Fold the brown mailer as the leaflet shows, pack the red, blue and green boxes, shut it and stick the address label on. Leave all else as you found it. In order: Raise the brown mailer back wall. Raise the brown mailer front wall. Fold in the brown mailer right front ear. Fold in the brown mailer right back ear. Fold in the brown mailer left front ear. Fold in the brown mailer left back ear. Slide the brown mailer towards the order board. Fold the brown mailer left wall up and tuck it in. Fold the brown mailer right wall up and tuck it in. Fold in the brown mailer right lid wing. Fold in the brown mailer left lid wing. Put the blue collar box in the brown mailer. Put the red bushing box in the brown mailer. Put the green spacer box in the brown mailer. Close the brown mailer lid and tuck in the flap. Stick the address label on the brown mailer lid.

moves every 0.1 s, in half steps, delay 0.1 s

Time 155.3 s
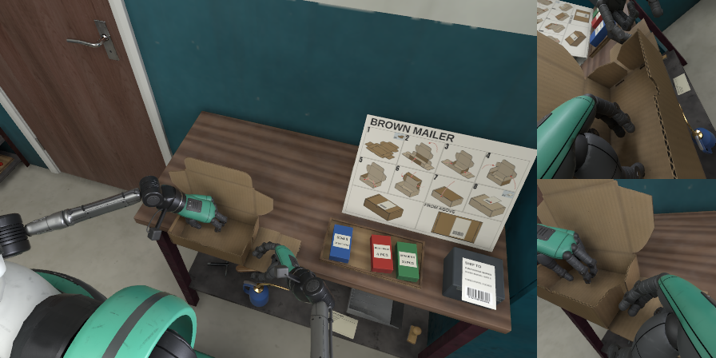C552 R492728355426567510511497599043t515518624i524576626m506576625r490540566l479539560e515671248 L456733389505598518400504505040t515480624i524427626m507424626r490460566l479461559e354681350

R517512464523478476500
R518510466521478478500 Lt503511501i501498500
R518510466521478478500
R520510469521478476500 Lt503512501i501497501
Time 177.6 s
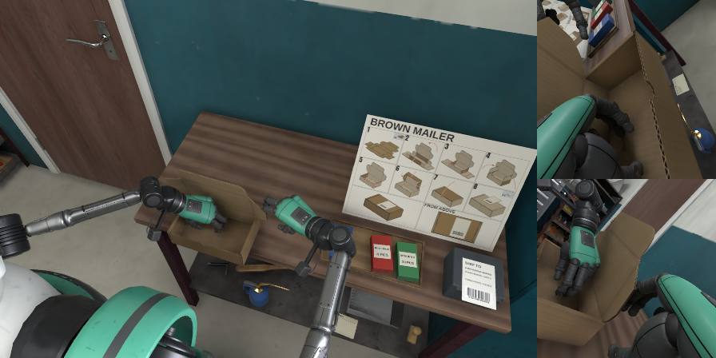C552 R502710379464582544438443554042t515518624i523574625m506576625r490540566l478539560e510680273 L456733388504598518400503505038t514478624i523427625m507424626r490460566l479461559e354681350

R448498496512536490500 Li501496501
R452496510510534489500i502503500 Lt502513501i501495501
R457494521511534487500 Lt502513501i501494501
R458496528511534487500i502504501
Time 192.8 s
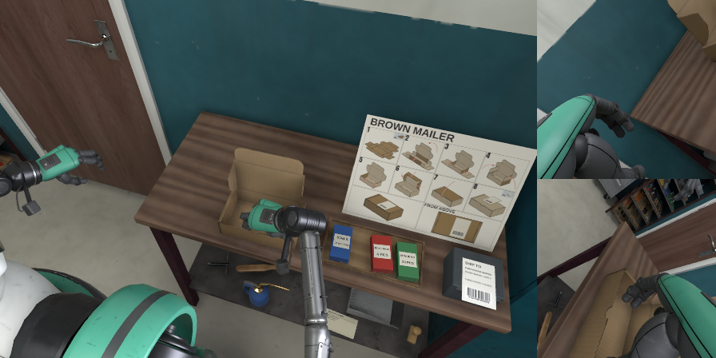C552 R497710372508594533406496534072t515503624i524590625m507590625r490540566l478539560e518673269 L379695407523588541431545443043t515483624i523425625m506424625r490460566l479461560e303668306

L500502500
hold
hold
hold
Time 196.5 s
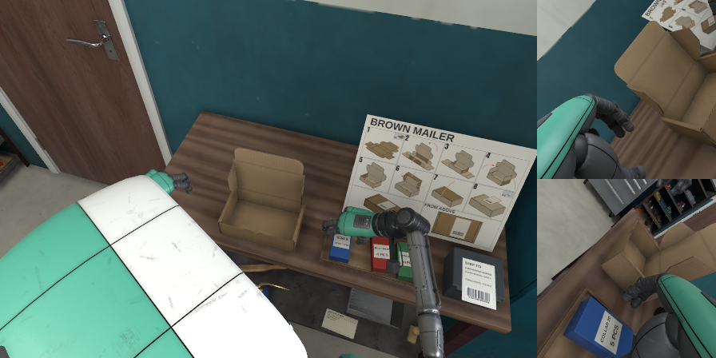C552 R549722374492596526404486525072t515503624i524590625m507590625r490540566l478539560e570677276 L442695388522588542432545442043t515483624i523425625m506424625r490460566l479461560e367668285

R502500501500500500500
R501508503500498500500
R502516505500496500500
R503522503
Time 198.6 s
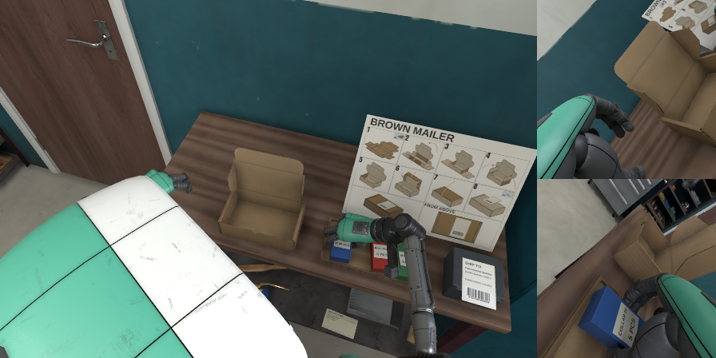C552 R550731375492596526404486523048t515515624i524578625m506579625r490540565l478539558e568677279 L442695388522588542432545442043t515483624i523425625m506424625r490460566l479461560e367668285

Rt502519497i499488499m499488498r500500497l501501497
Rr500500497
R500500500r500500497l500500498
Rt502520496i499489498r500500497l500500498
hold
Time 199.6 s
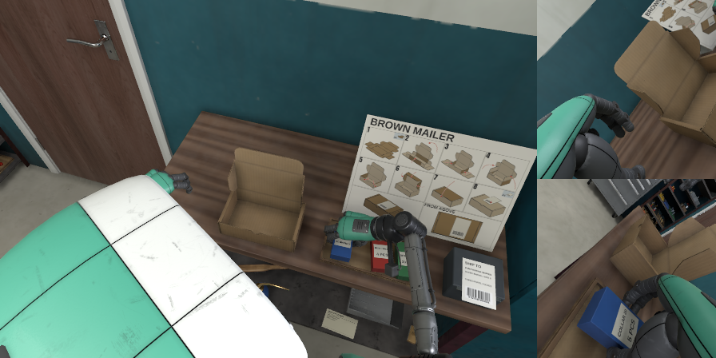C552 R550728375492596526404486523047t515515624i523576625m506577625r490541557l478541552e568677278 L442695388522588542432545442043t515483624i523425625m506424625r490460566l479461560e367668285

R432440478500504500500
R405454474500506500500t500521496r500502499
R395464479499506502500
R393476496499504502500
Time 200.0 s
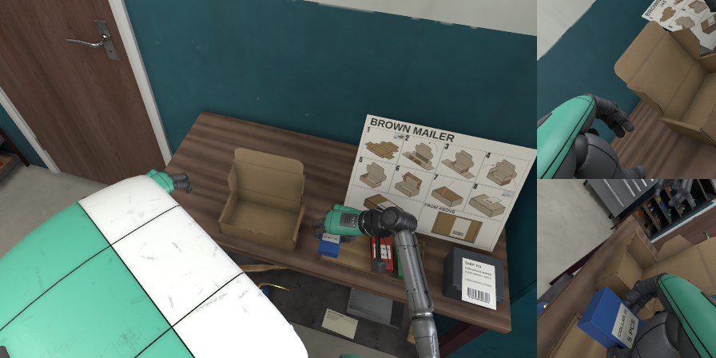C552 R538716371493596526404486525046t515515624i523576625m506577625r490542556l478542551e569679273 L442695388522588542432545442043t515483624i523425625m506424625r490460566l479461560e367668285

R393488515
R394498530
R397502538502502501500
R409502542
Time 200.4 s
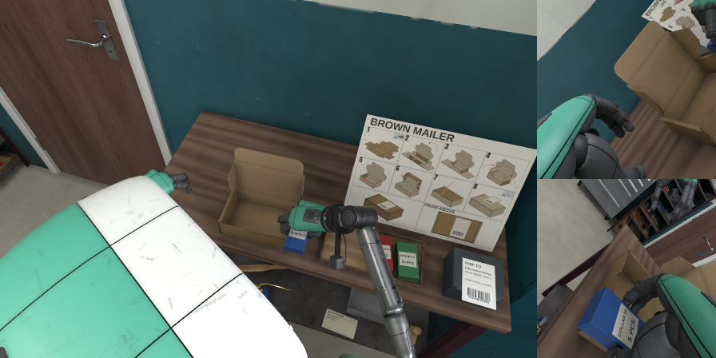C552 R516713373493596526405486527046t515515624i523576625m506577625r490543556l478542551e562681277 L442695388522588542432545442043t515483624i523425625m506424625r490460566l479461560e367668285

R424502547
R435502551
R440502555e468474561
R440502555e466468560
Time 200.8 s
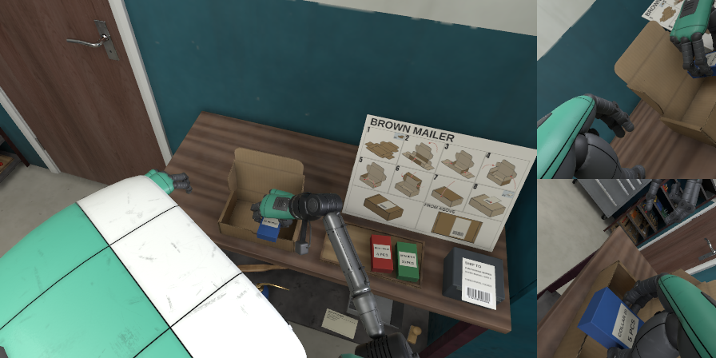C552 R500714383493596526405486528046t514515624i523576625m506577625r490543556l478542551e552681288 L442695388522588542432545442043t515483624i523425625m506424625r490460566l479461560e367668285

R444502556e456470557
R453502543
R475500521
hold
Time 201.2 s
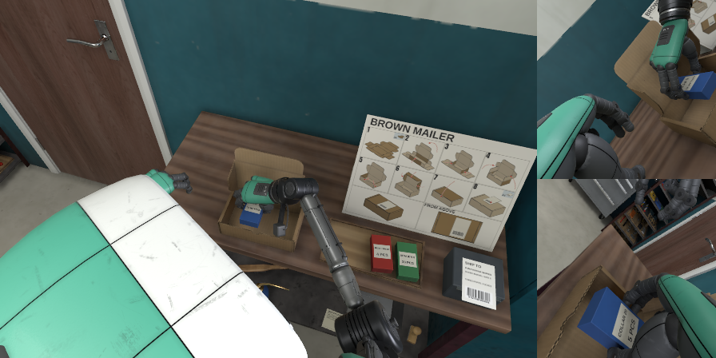C552 R488715394493596526405486528046t514515624i523576625m506577625r490543556l478542551e544675299 L442695388522588542432544442043t515483624i523425625m506424625r490460566l479461560e367668285

R503498499
hold
R499512502
R497534503501500503500
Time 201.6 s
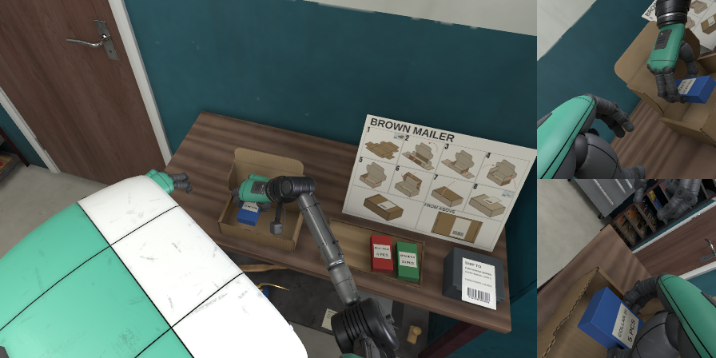C552 R487715394493596527405485528046t514515624i523576625m506577625r490543556l478542551e543675300 L442695388522588542432545442043t515483624i523425625m506424625r490460566l479461560e367668285

R495550502502500507500
R495554502502500511500
R496548501502500511500
R497540501504500508500
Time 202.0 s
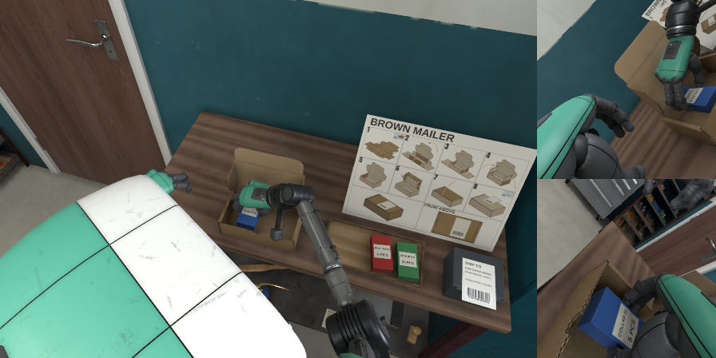C552 R486724395489596527406481528046t514515624i523576625m506577625r490543556l478542551e540676299 L442695388522588542432545442043t515483624i523425625m506424625r490460566l479461560e367668285

R497528501502500505500
R498522499
R501514498
R501506498
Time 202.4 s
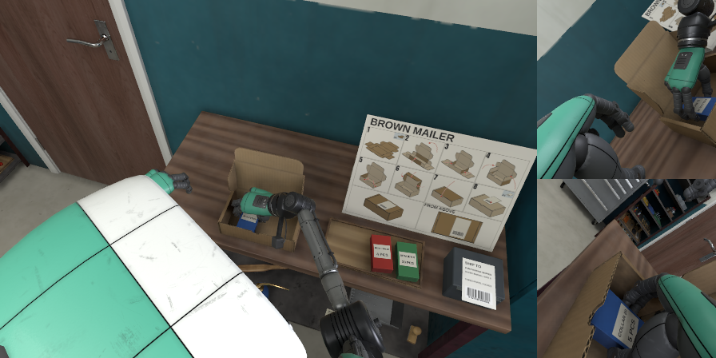C552 R486731395485595529407477527046t514515624i523576625m506577625r490543556l478542551e538677299 L442695388522588542432545442043t515483624i523425625m506424625r490460566l479461560e367668285

hold
hold
hold
R500502500t501510499i500495500m500495499
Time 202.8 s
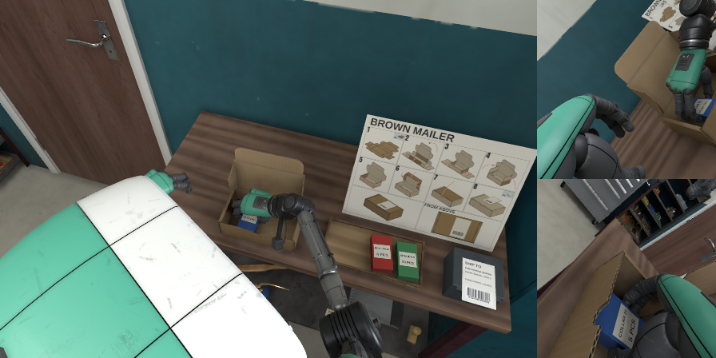C552 R486732395485595529407477527046t514515624i523576625m506577625r490543556l478542551e538677299 L442695388522588542432545442043t515483624i523425625m506424625r490460566l479461560e367668285

Rt501500500i500500501m500499500
Rt500499500i500501500m500501500
Rt500498500i500501499m500501500
Rt501498500i500502499m500502499
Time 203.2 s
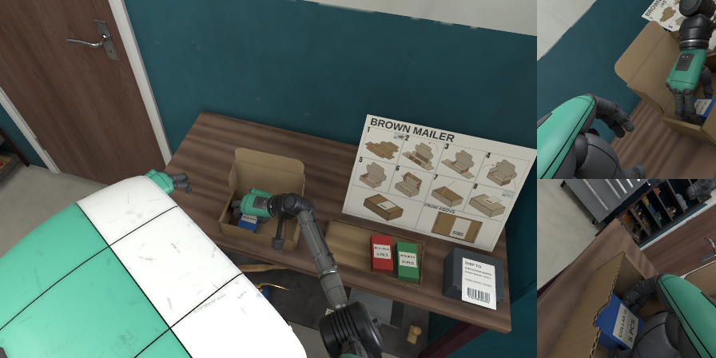C552 R486732395485595529407477527049t513514624i524578626m506579626r490543556l478542551e537677299 L442695388522588542432545442043t515483624i523425625m506424625r490460566l479461560e367668285

Rt501497500i500502500m500502500
Rt502494500i500506500m500505499r500498504l501498502
Rt502494500i500505500m500504500r500499503l500499503
Rt503494500i500503500r500498507l501498505
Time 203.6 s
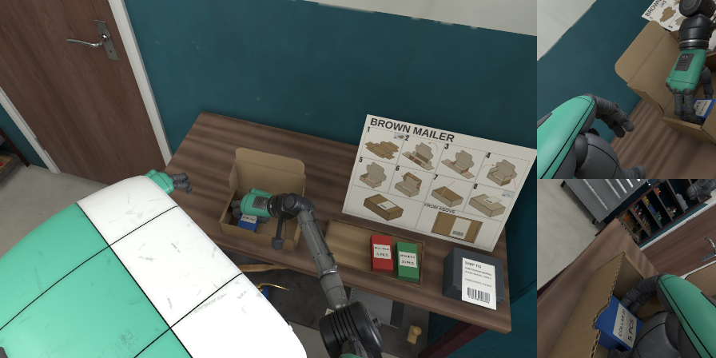C552 R486732395485595529407477527054t513512624i524581625m506582625r490543557l478542552e537677299 L442695388522588542432545442043t515483624i523425625m506424625r490460566l479461560e367668285

Rt503494500r500500504l500499504
R501490498500500500500t503495501r500500504
R501468496501500498500t503496501r500500502l500500502
R502444494504500489500t501500500r500500502
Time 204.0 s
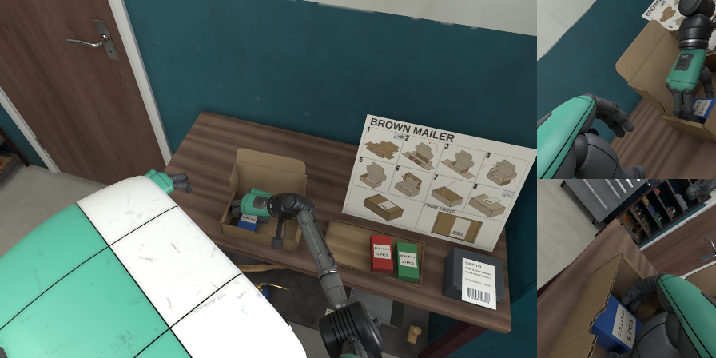C552 R486731395485595529407477527062t515507624i524584625m506585625r490541563l478540557e538677299 L442695388522588542432545442043t515483624i523425625m506424625r490460566l479461560e367668285

R502428488507502475500t499503500l501500502
R515430476506502470500t499503500r500499501
R537442462504504476500r500499501
R564464451502504484500r500499501
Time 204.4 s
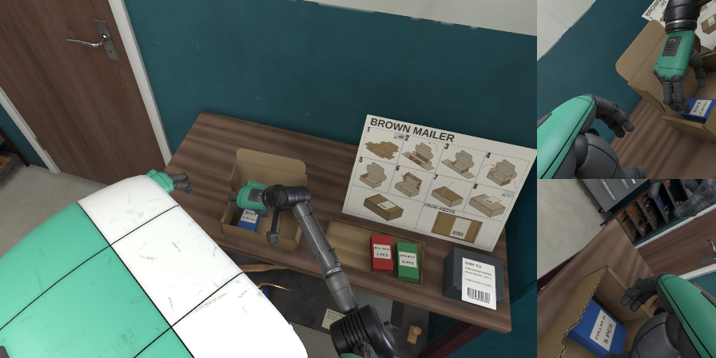C552 R487718393499595532404489528061t515508625i524584625m506585625r490541565l479540559e544677297 L442695388522588542432545442043t515483624i523425625m506424625r490460566l479461560e367668285

R582480442l500499500
R592490439501502498500
R593494438500504500500
R596496445498500499500
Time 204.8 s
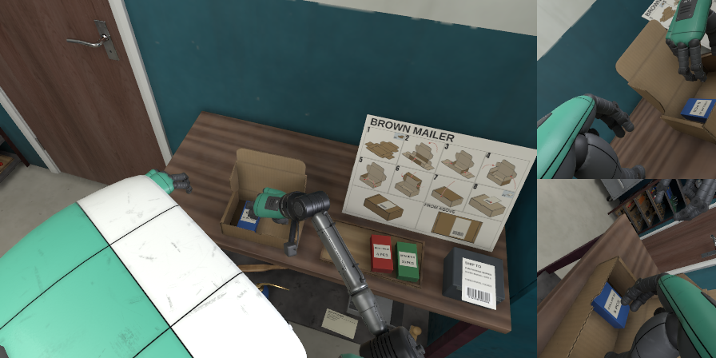C552 R502713382507594534405496530061t515509625i524584625m506585625r490540566l479539559e557679286 L442695388522588542432545442043t515483624i523425625m506424625r490460566l479461560e367668285

R606500459498494499500
R615502471498490499500
R618504474498488499500
R617506476498488499500
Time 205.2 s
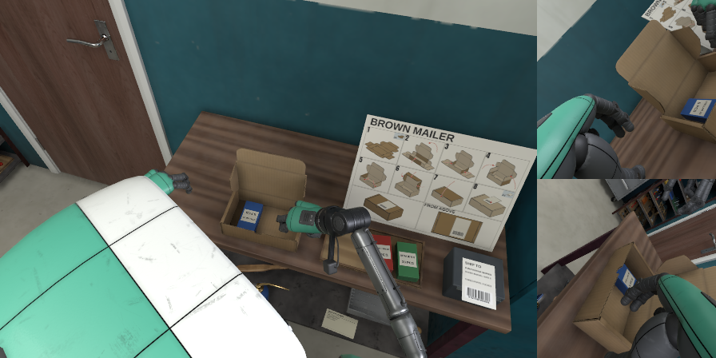C552 R523713372506594534404497527061t515509625i524584625m506585625r490540566l479539559e570677274 L442695388522588542432545442043t515483624i523425625m506424625r490460566l479461560e367668285

R615508482499490497500
R615510486499490497500
R615512488499490497500
R617512489499490497500
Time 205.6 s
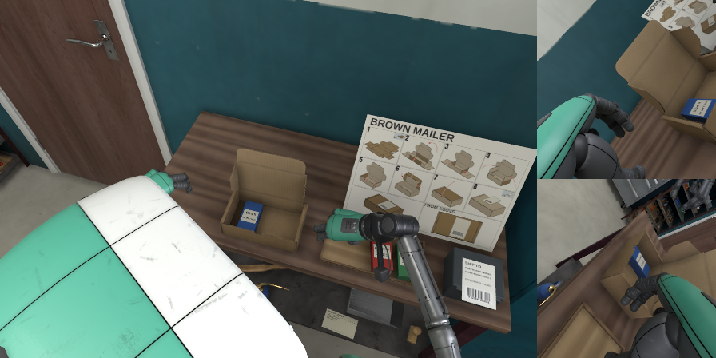C552 R546714368505594534402498520061t515509625i524584625m506585625r490540566l479539559e579673268 L442695388522588542432545442043t515483624i523425625m506424625r490460566l479461560e367668285

R615512488499490497500
R605520491499492497500
R584534496501494498500
R555534501
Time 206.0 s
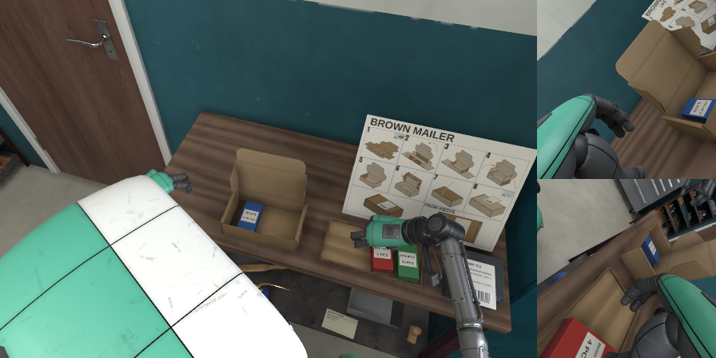C552 R569717365503594534401499513061t515509625i524584625m506585625r490540566l479539559e583668268 L442695388522588542432545442043t515483624i523425625m506424625r490460566l479461560e367668285

R525518502498498499500
hold
hold
hold
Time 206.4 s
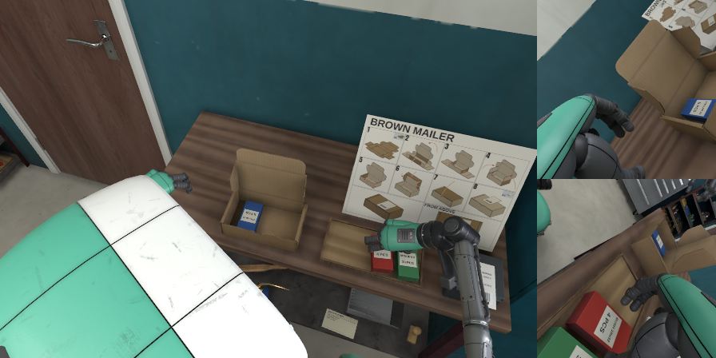C552 R577721366503594534401499511061t515509625i524584625m506585625r490540566l479539559e582668270 L442695388522588542432545442043t515483624i523425625m506424625r490460566l479461560e367668285

hold
R492506504t500497500i500504500m500503500
R487510508500502500500t500495500i500506500m500506500
R484514509
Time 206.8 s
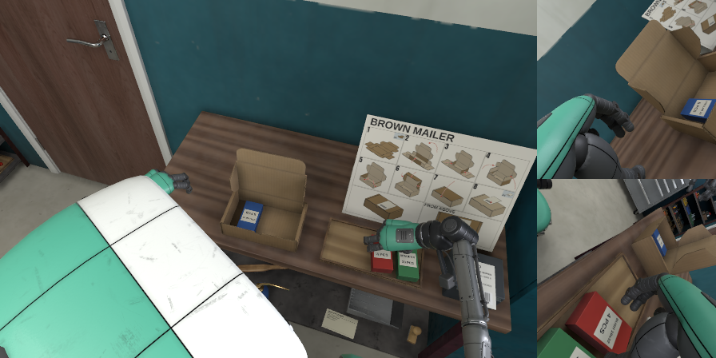C552 R576722366503594533401499511064t515507625i524587625m506586625r490540566l479539559e582668270 L442695388522588542432545442043t515483624i523425625m506424625r490460566l479461560e367668285

R487514506
R492516504
R499518502
R500518500
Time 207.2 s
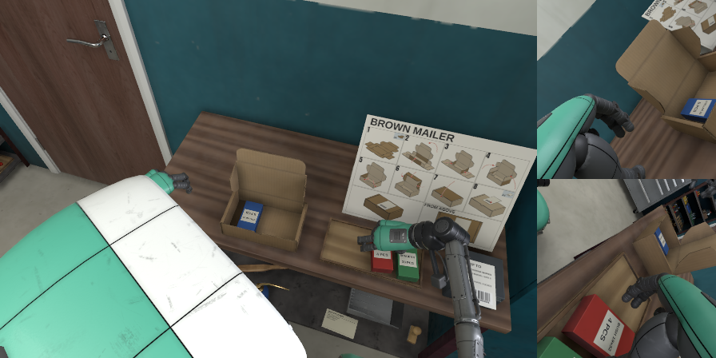C552 R573725367503594533401499512071t515504625i524590625m506590625r490540566l479539559e580669272 L442695388522588542432545442043t515483624i523425625m506424625r490460566l479461560e367668285

R498516499
R494510500
R489504500
R485500501
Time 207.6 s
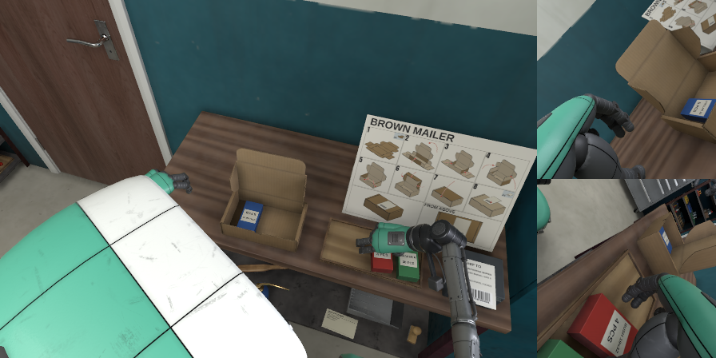C552 R573728367503594533401499512072t515503625i524590625m506590625r490540566l479539559e579670272 L442695388522588542432545442043t515483624i523425625m506424625r490460566l479461560e367668285

R482498502
R482498502t500501500
R484500503
R496500501t500502500
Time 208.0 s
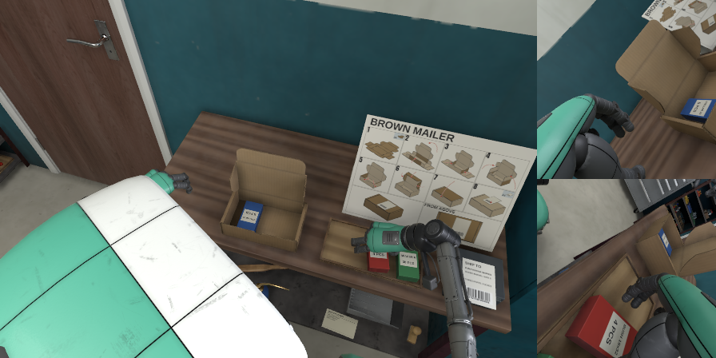C552 R570728368503594533401499512073t515502624i524590625m506590625r490540566l479539559e579671272 L442695388522588542432545442043t515483624i523425625m506424625r490460566l479461560e367668285

R507500498
Rt500503500
Rt500501500
R502498501
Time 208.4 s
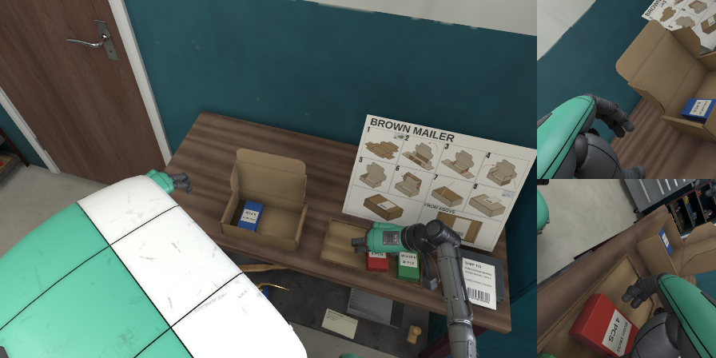C552 R570728368503594533401499512071t515504624i524590625m506590625r490540566l479539559e579671272 L442695388522588542432545442043t515483624i523425625m506424625r490460566l479461560e367668285

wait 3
R504504499500498500500
R508508501500496500500
R506512500
R502512501
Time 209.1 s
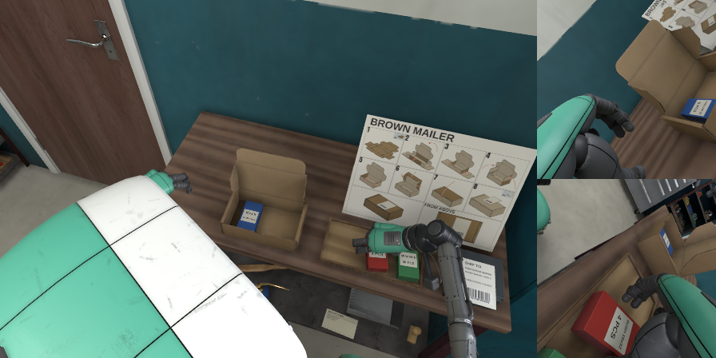C552 R571729368503594534401499511071t515504624i524590625m506590625r490540566l479539559e579671273 L442695388522588542432545442043t515483624i523425625m506424625r490460566l479461560e367668285

hold
hold
hold
hold
R503500499t500503500i500497500m500497500
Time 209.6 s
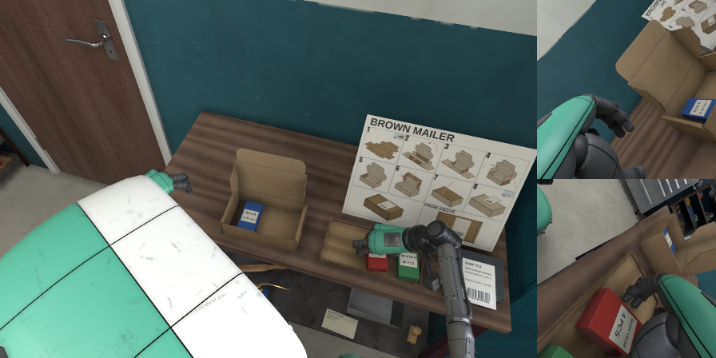C552 R571731368503594534401499510071t515504624i524590625m506590625r490540566l479539559e578671273 L442695388522588542432545442043t515483624i523425625m506424625r490460566l479461560e367668285

R505500498t500509500i500492500m500492500
R507500498t500512500i500488500m500488500
R506500500t500512500i500488500m500488500
Rt500510500i500489500m500489500
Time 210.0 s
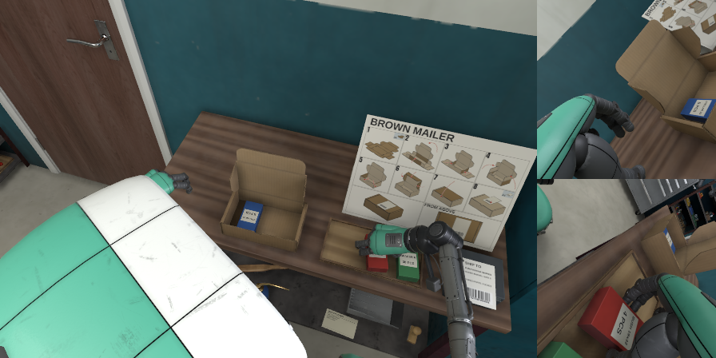C552 R572731368503594533401499510052t515514624i524580625m506581625r490540566l479539559e578671273 L442695388522588542432545442043t515483624i523425625m506424625r490460566l479461560e367668285

Rt500502500i500499500m500499500
Rt501510498i499497499m500497498r500500498l500501498
R503498499t501519497i499494499m500494498r500500497l501500497
R501486498t501519497i499492499m500493498r500500497l501501497
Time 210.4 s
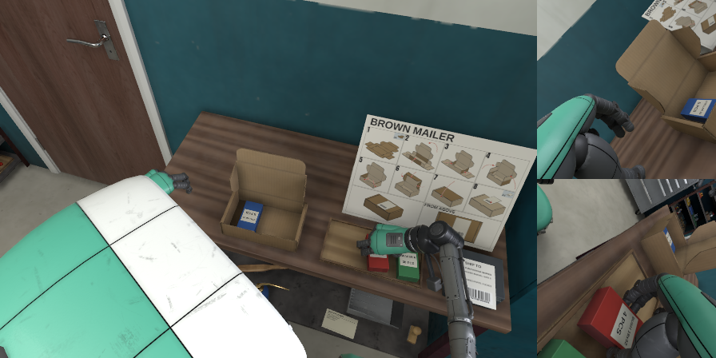C552 R573731368503594533401499510048t515515624i524578625m506578625r490540565l478539558e578671273 L442695388522588542432545442043t515483624i523425625m506424625r490460566l479461560e367668285

R498468499t501520496i499488498m500489497r500500497l501501497
R485448501i499487498m500488497r500500497
R470436502500502500500r500500497l500500498
R436446500500506500500t501520496r500500497l500500498
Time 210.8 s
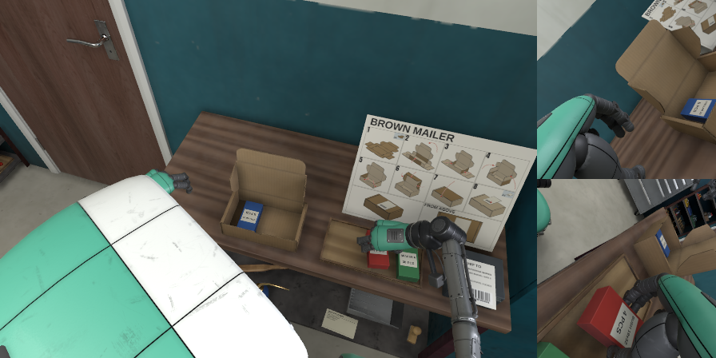C552 R571724368503594533401499510046t515516624i524577625m507578625r490540561l479540555e580670272 L442695388522588542432545442043t515483624i523425625m506424625r490460566l479461560e367668285

R404464500500510500500
R386476499502512501500t501521496i499490498m499490498r500501498l500501498
R383476501502512501500
R385476501500510500500
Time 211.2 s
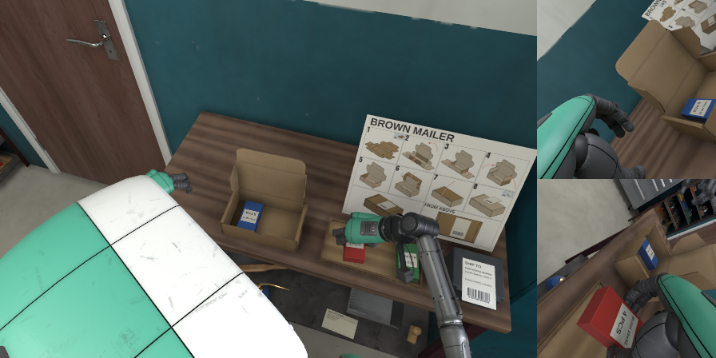C552 R552717368506594533401500517046t515516624i524577625m506577625r490541558l479541552e579672269 L442695388522588542432545442043t515483624i523425625m506424625r490460566l479461560e367668285

R384476503500510500500r499501499l500501499
R386482510499510502500
R385488518501508503500
R388494528502506501500r500501499
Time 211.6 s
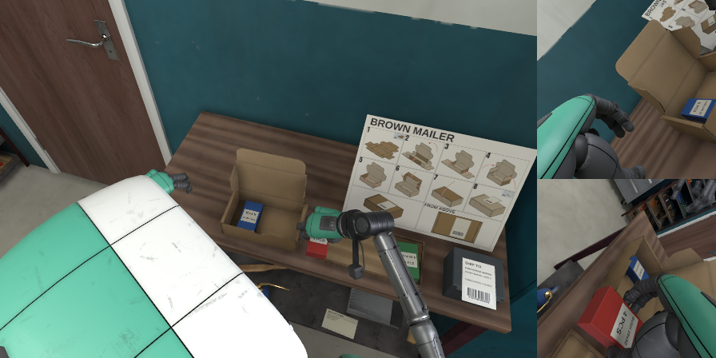C552 R529713369508594532403500524046t515516624i524577625m506577625r490542557l478542551e574676271 L442695388522588542432545442043t515483624i523425625m506424625r490460566l479461560e367668285

R390498533500504500500
R407502545500504500500
R430504558
R455508571
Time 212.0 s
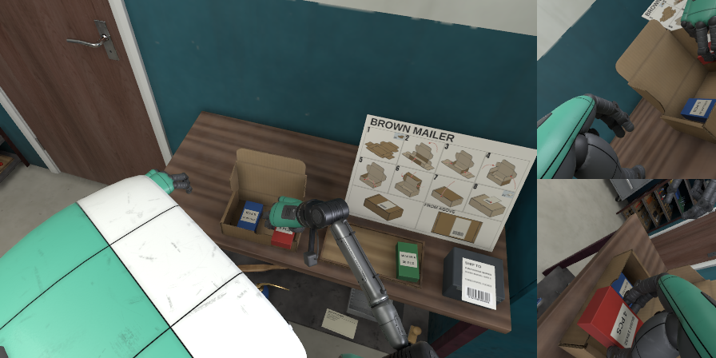C552 R509713378509594532404500527046t515516624i524577625m506577625r490542556l478542551e563679282 L442695388522588542432545442043t515483624i523425625m506424625r490460566l479461560e367668285

R474508572
R491504550
hold
R502498501
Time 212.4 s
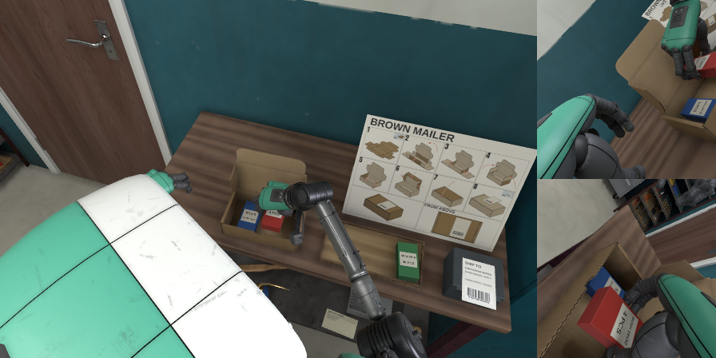C552 R504715390509594532404500527046t515516624i524577625m506577625r490542556l478542551e554676293 L442695388522588542432545442043t515483624i523425625m506424625r490460566l479461560e367668285

hold
hold
hold
R508516501
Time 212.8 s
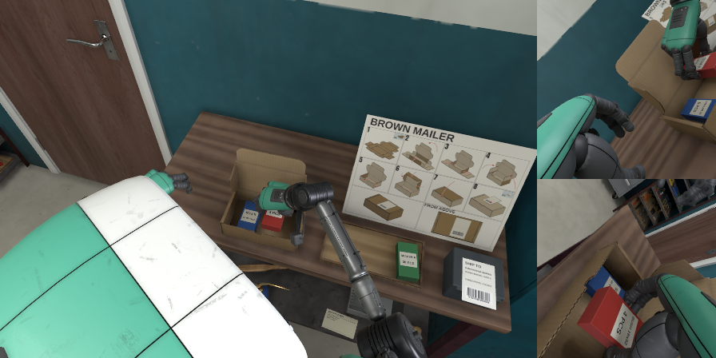C552 R504715389509594532404500527046t515516624i524577625m506577625r490542556l478542551e554676293 L442695388522588542432545442043t515483624i523425625m506424625r490460566l479461560e367668285

R515536499
R518548498
R511544498
R508544496
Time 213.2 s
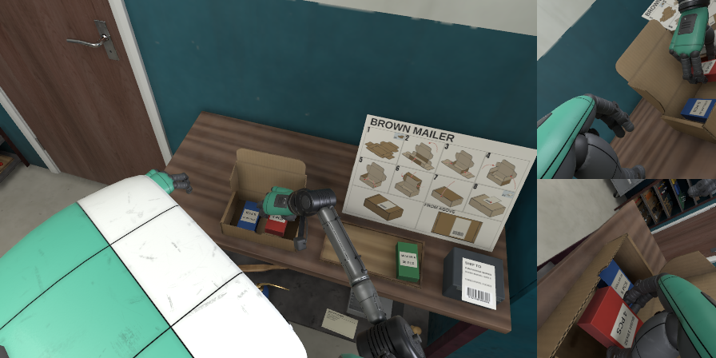C552 R506722389509594532404500527046t515516624i524577625m506577625r490542556l478542551e554677292 L442695388522588542432545442043t515483624i523425625m506424625r490460566l479461560e367668285

R505542498
R503534497t500521496r500501500
R501522498
R501516498
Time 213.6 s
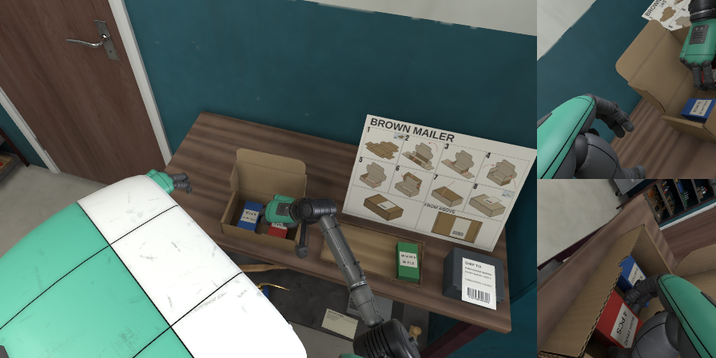C552 R507730389509594532404499527046t515516624i524577625m506577625r490543556l478542551e553678291 L442695388522588542432545442043t515483624i523425625m506424625r490460566l479461560e367668285

R500512500
hold
R501502498
hold
hold
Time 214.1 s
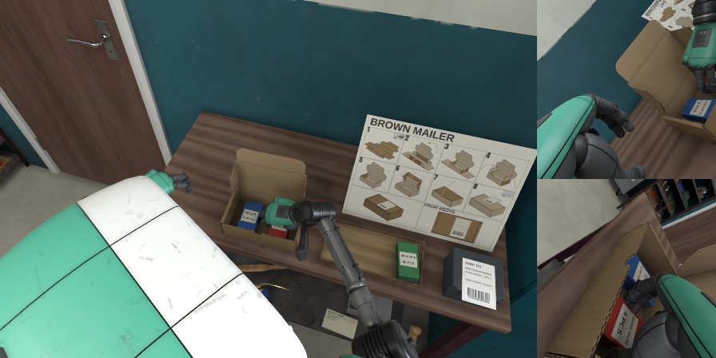C552 R507732389509594533404499528046t514516624i524577625m506577625r490543556l478542551e552679291 L442695388522588542432545442043t515483624i523425625m506424625r490460566l479461560e367668285

R500502500t500511499i500495500m500495499
Rt501500500i501500500m500499500
Rt500499500i500501500m500501500
Rt500499500i500502500m500502500
Rt500499500i500502500m500502500
Rt500498500i500503500m500503500
R500500500t500495500i500505500m500505500r500498503l501498502
